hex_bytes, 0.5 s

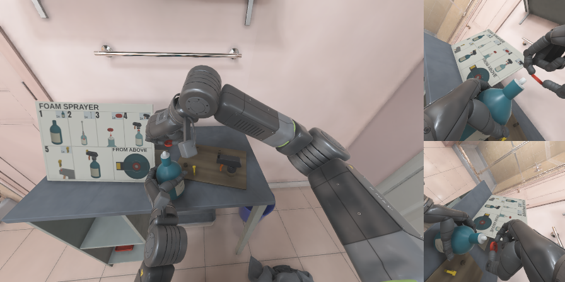R -121 274 326, 0 90 43, -100 0 1, 11, tips 18 29 107, 17 64 108, 6 44 68, -10 42 60, -22 41 54. L -131 383 315, 29 18 94, 95 2 -30, 71, tips 16 2 125, 21 -83 125, 5 -84 126, -12 -87 122, -27 -87 109. Base. Head -9 29. Camera 487, 2 62 78, 100 -3 0

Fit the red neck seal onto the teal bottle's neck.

8CB8637AF7E87F97A8FFF8008008008008008008008008008008008008008008008017FE7FA8008008006B4800800800800800800800800800800800800800800800800800800800800
